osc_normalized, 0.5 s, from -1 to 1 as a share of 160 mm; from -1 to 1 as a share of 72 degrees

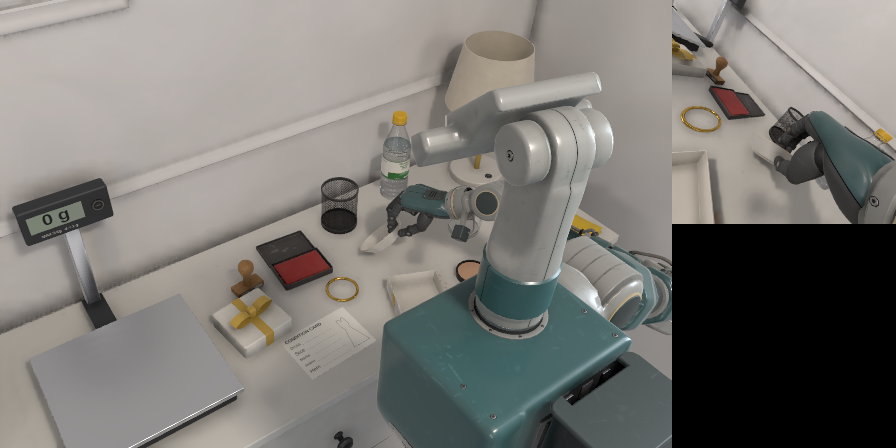R 545 -288 77, 38 20 -90, 79 43 43, 3, tips 15 36 123, 23 54 125, 6 54 125, -10 42 58, -21 41 53. Camera -224 409 965, 62 -44 -65, -56 -83 2

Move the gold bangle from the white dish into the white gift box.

[-0.034, -0.020, -0.128, 0.049, -0.085, -0.003, 1.00, 0.000, 0.000, 0.000, 0.000, 0.000, 0.000, 0.000, 0.000, 0.000, 0.000, 0.000, 0.000, 0.000, 0.000, 0.000]
